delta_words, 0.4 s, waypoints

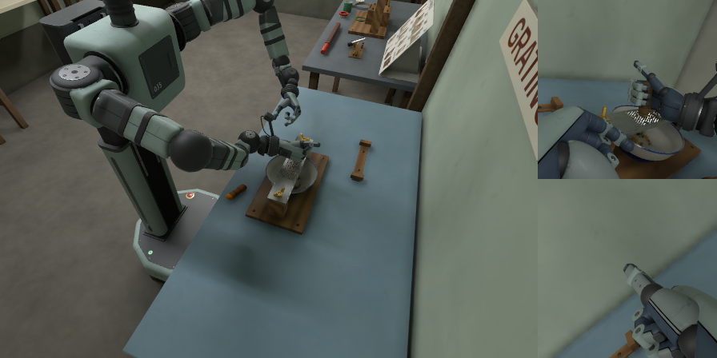R 147 610 689, 82 10 57, 56 14 -82, 0, tips 55 80 67, 19 33 50, 4 31 46, -10 31 46. L 50 625 822, -60 37 -71, -76 0 65, 25, tips 12 -13 104, 13 -65 105, 6 -36 62, -8 -34 55. Base. Camera 751, 1 75 66, 100 -1 0

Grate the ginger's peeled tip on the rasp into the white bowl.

R left 21 down 3 near 58 tipaway 0t499501500i500503497m500503499r500503496 L left 1 near 1t500499500i500500500m500500500r500500500 B500500500
